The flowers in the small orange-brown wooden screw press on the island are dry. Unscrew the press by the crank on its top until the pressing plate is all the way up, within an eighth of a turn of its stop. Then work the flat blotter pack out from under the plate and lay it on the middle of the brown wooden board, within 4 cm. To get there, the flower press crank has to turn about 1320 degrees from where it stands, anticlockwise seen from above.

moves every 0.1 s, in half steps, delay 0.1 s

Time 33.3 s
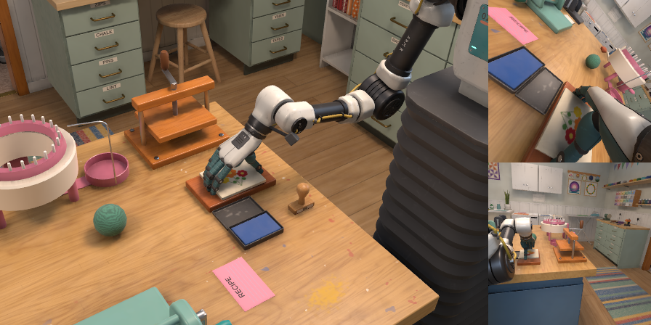C537 R498727526494600505418498443096t516473614i521616618m504616619r487615617l472608600e591689571

R500490497t500497498i500502498m500503498r500502498l500502498
R501476496t500496498i500504497m500504497r500504497l500505497
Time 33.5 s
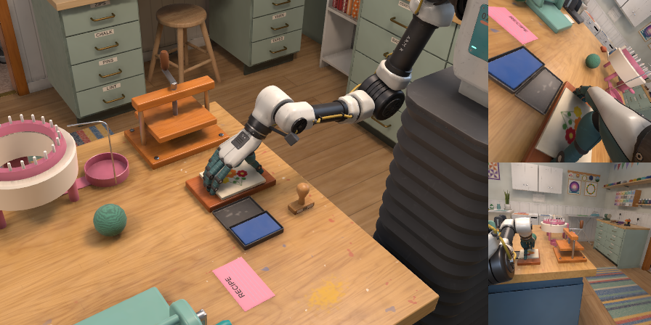C537 R498727526495600505417498444096t516472614i521618617m504617619r487616617l472608600e591689571

R504454498499500502500t500492493i500512489m500510491r500513489l499512490
R507430500497500508500m500511491r500511491l498514487
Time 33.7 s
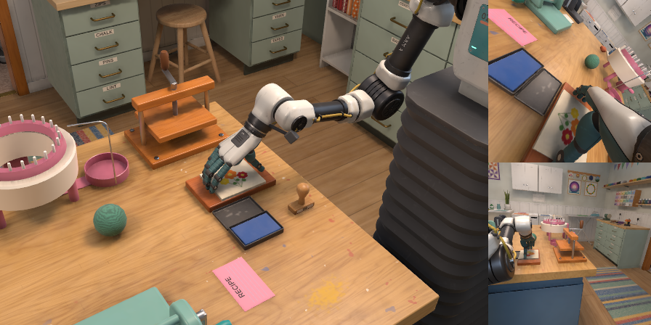C537 R498724525495600505417499444096t516469612i521620615m504619617r487618615l472612597e591689571

R521414506494500515500m500509493l498511488
R534404511492500524500t499499498i500503498r500505496
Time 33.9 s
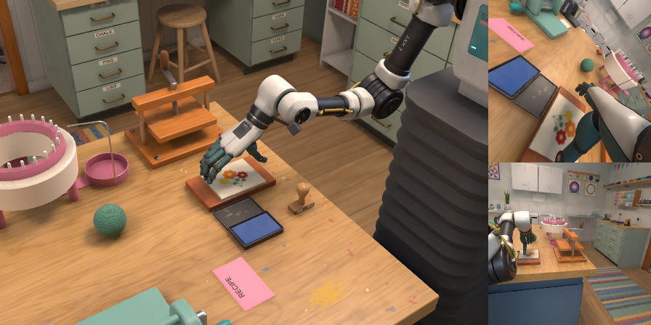C537 R498717526491600504417495444096t516464608i521628608m504627610r487627607l470621588e591689572

R542408514490500530500
R540416513490500530500
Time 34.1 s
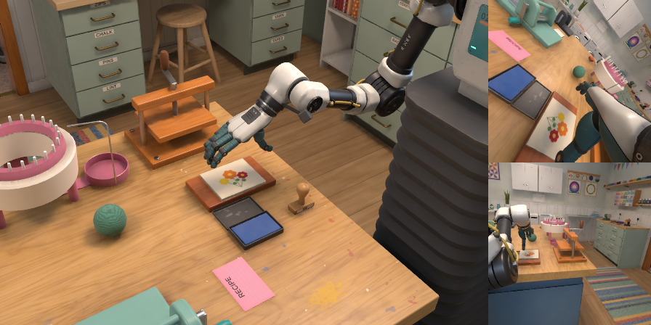C537 R503705527479598499419482444096t515464606i521630607m504630608r487630605l470623586e597690578

R532434507492500524500
R522452504494500518500
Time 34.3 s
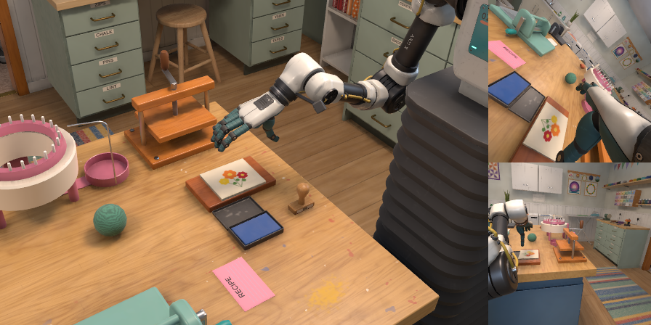C537 R506698528470595496421473445096t515464606i521630607m504630608r487631605l470623586e601690582

R512474501496500509500
hold
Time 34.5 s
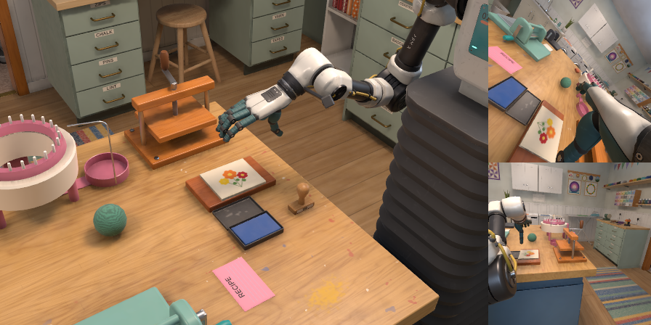C537 R507695529466594495422469446096t515464606i521630607m504630608r487631605l470623586e603690583

R501496498
hold
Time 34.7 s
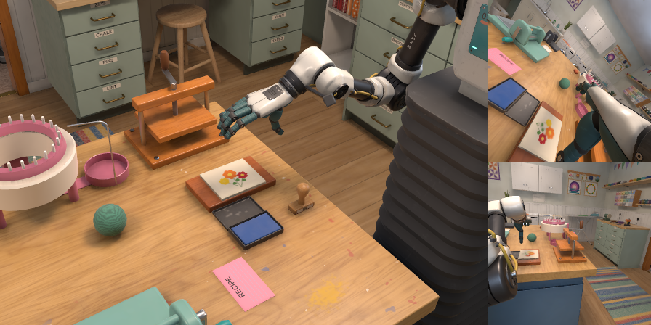C537 R507694529466594494422469446096t515464606i521630607m504630608r487631605l470623586e603690584

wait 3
R501498496
R499500494
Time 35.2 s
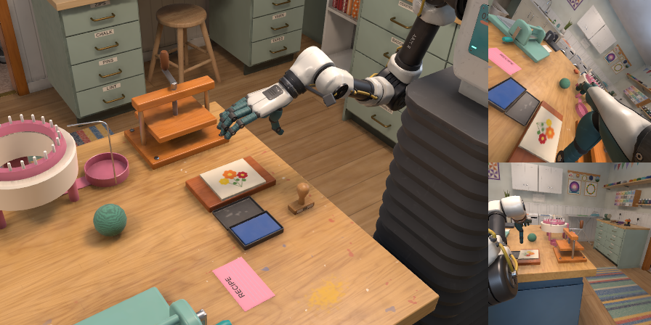C537 R507694529466594495422469446096t515464606i521630607m504630608r487631605l470623586e603690583

hold
hold
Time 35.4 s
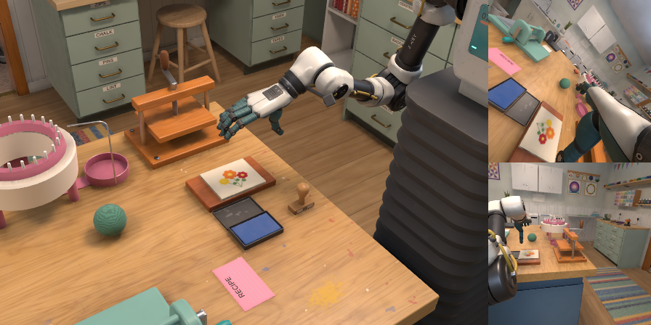C537 R507695528466594495422469446096t515464606i521630607m504630608r487631605l470623586e603690583

hold
hold
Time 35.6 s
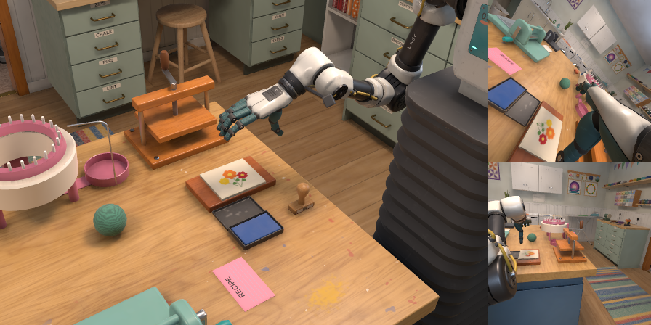C537 R507695528466594495422469446096t515464606i521630607m504630608r487631605l470623586e603690583

hold
hold
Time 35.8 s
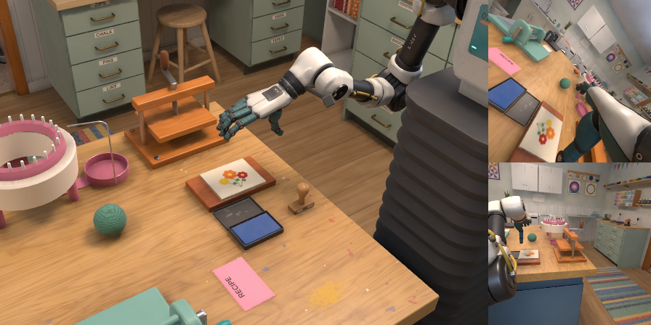C537 R507695528466594495422469446096t515464606i521630607m504630608r487631605l470623586e603690583

hold
hold
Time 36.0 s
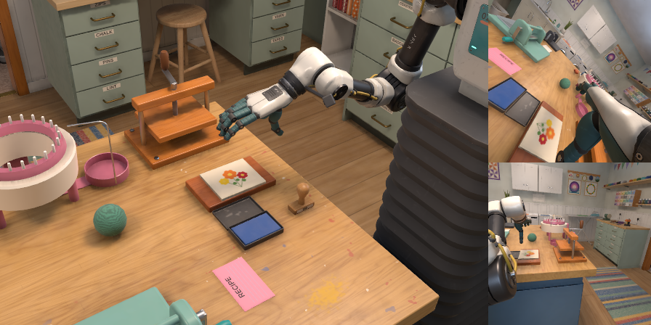C537 R507695528466594495422469446096t515464606i521630607m504630608r487631605l470623586e603690583

hold
hold
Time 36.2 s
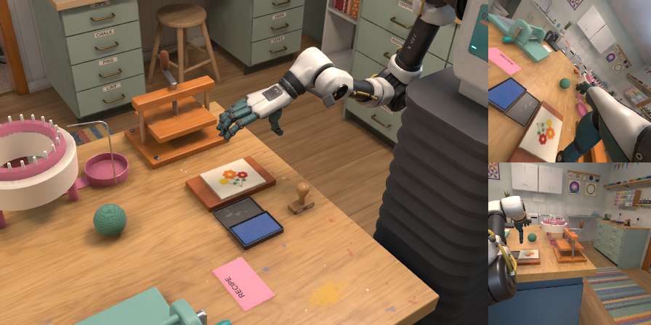C537 R507695528466594495422469446096t515464606i521630607m504630608r487631605l470623586e603690583

hold
hold
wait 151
done
